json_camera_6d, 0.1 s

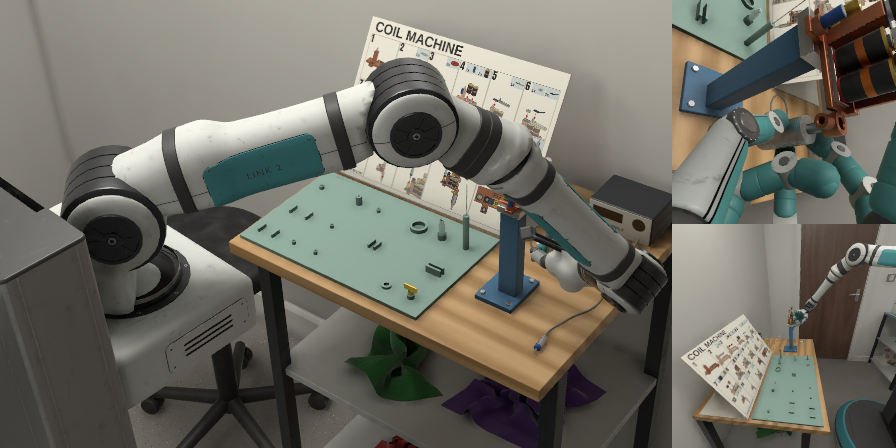R 325 28 1657, -23 -18 96, 95 -24 19, 24, tips 0 -8 147, 111 -37 129, 14 23 146, -14 21 146, 20 7 93. Base. Camera 1162, -6 -80 -59
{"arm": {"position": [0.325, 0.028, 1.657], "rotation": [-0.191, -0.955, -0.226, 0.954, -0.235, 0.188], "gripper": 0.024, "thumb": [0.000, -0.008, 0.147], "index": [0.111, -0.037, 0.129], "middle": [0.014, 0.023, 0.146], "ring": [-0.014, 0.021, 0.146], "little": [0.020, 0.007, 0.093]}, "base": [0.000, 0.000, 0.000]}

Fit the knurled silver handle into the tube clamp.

{"arm": {"position": [0.325, 0.027, 1.656], "rotation": [-0.191, -0.955, -0.227, 0.954, -0.236, 0.187], "gripper": 0.009, "thumb": [0.000, 0.013, 0.133], "index": [0.112, -0.037, 0.129], "middle": [0.006, 0.008, 0.139], "ring": [-0.006, 0.007, 0.138], "little": [0.020, 0.007, 0.093]}, "base": [0.000, 0.000, 0.000]}
